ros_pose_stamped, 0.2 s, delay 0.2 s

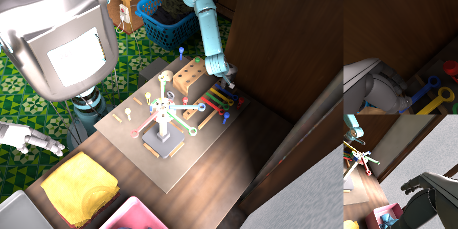R 447 -282 353, 26 22 -94, 72 61 34, 96, tips 15 -12 123, 21 106 124, 4 106 125. L 524 436 83, 0 -2 -100, 8 -100 2, 17, tips 15 -31 124, 21 -63 126, 4 -62 125. Base. Camera 879 -238 991, -37 37 -85, 68 73 2
right_pose: {position: {x: 0.4473, y: -0.2823, z: 0.3530}, orientation: {x: 0.415, y: 0.893, z: 0.156, w: 0.074}}
right_gripper: {position: 0.0960}
right_thumb: {thumb_x: 0.0150, thumb_y: -0.0120, thumb_z: 0.1231}
right_index: {index_x: 0.0212, index_y: 0.1056, index_z: 0.1242}
right_middle: {middle_x: 0.0041, middle_y: 0.1063, middle_z: 0.1253}
left_pose: {position: {x: 0.5242, y: 0.4361, z: 0.0829}, orientation: {x: 0.999, y: 0.038, z: 0.000, w: 0.008}}
left_gripper: {position: 0.0168}
left_thumb: {thumb_x: 0.0153, thumb_y: -0.0310, thumb_z: 0.1244}
left_index: {index_x: 0.0209, index_y: -0.0631, index_z: 0.1255}
left_middle: {middle_x: 0.0043, middle_y: -0.0625, middle_z: 0.1250}
base: {forward: 0.0000, left: 0.0000, turn_left: 0.000}

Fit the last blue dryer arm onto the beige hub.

right_pose: {position: {x: 0.4474, y: -0.2825, z: 0.3531}, orientation: {x: 0.415, y: 0.893, z: 0.156, w: 0.074}}
right_middle: {middle_x: 0.0040, middle_y: 0.1063, middle_z: 0.1253}
left_pose: {position: {x: 0.5230, y: 0.4357, z: 0.0774}, orientation: {x: 0.999, y: 0.038, z: 0.001, w: 0.008}}
left_gripper: {position: 0.0167}
left_thumb: {thumb_x: 0.0156, thumb_y: -0.0304, thumb_z: 0.1244}
left_index: {index_x: 0.0210, index_y: -0.0639, index_z: 0.1249}
left_middle: {middle_x: 0.0043, middle_y: -0.0624, middle_z: 0.1250}
